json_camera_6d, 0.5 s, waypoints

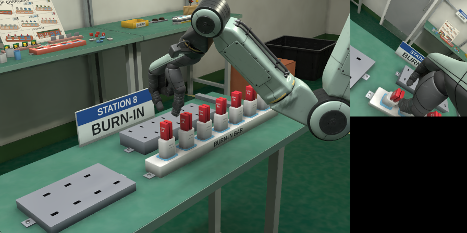R -19 -24 1040, 2 92 38, -69 -26 67, 21, tips 20 28 148, 20 84 150, 8 52 89, -14 48 79. Camera 540, -3 -93 -38
{"arm": {"position": [-0.019, -0.024, 1.040], "rotation": [-0.722, 0.279, -0.633, -0.692, -0.259, 0.674], "gripper": 0.021, "thumb": [0.020, 0.028, 0.148], "index": [0.020, 0.084, 0.150], "middle": [0.008, 0.052, 0.089], "ring": [-0.014, 0.048, 0.079]}}

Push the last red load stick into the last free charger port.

{"arm": {"position": [0.025, -0.055, 1.015], "rotation": [-0.721, 0.282, -0.633, -0.692, -0.254, 0.676], "gripper": 0.020, "thumb": [0.019, 0.028, 0.148], "index": [0.020, 0.084, 0.150], "middle": [0.007, 0.052, 0.090], "ring": [-0.014, 0.048, 0.080]}}
